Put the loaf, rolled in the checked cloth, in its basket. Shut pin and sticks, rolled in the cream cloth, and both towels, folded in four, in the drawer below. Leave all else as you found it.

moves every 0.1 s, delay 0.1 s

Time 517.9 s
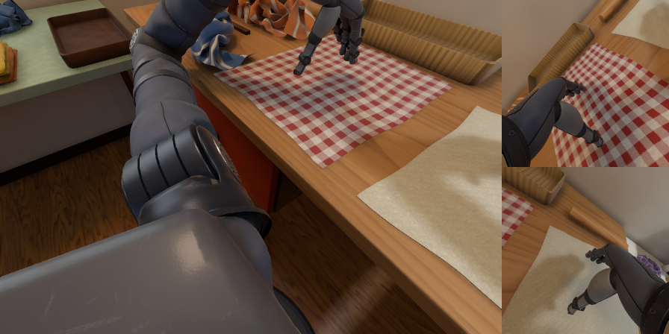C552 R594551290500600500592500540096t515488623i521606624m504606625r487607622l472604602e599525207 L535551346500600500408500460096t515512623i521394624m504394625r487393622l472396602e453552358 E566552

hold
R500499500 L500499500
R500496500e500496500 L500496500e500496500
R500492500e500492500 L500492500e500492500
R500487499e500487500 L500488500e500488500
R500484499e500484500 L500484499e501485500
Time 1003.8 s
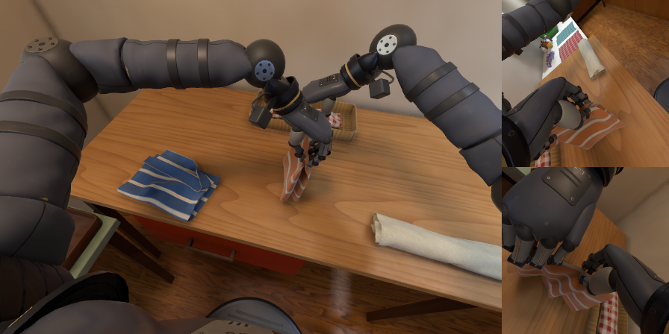C553 R537594352499600500403499525000t518544622i522560625m504559625r488555622l473556609e601568284 L530594324501600500403501525001t513456621i521439625m505441625r488443622l473442610e428546326 E515552

R499490500 L500490499
R500494500 L500495500
L500498500
hold
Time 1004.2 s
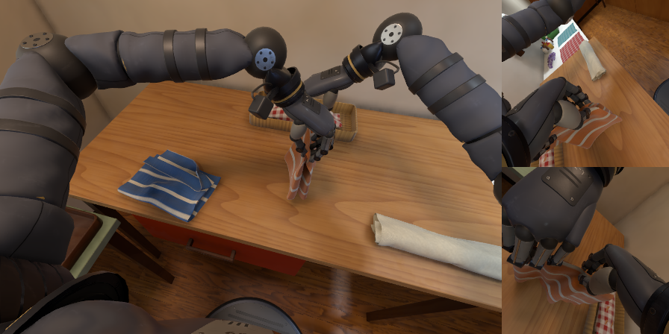C552 R537591352499600500403499525000t518544622i522560625m504559625r488555622l473556609e601566285 L530591324501600500403501525001t513456621i521439625m505441625r488443622l473442610e428544326 E515552

hold
hold
hold
hold
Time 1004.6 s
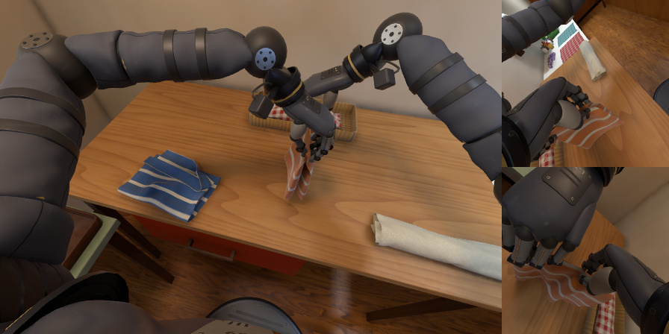C552 R537591352499600500403499525000t518544622i522560625m504559625r488555622l473556609e601566285 L530590324501600500403501525001t513456621i521439625m505441625r488443622l473442610e428544326 E515552

hold
hold
hold
hold
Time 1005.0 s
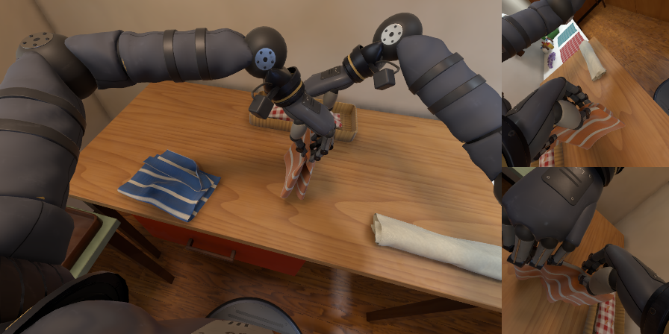C552 R537591352499600500403499525000t518544622i522560625m504559625r488555622l473556609e601566285 L530590324501600500403501525001t513456621i521439625m505441625r488443622l473442610e428544326 E515552

hold
hold
hold
hold
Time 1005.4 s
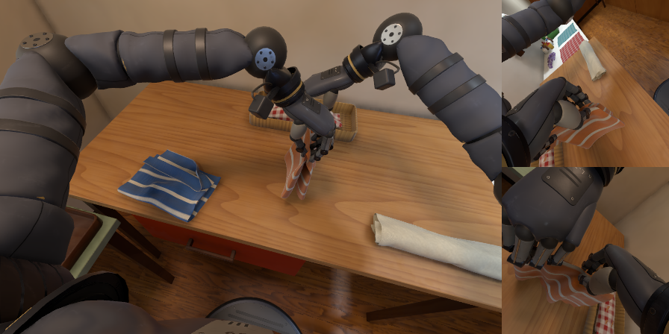C552 R537591352499600500403499525000t518544622i522560625m504559625r488555622l473556609e601566285 L530590324501600500403501525001t513456621i521439625m505441625r488443622l473442610e428544326 E515552

hold
hold
hold
hold
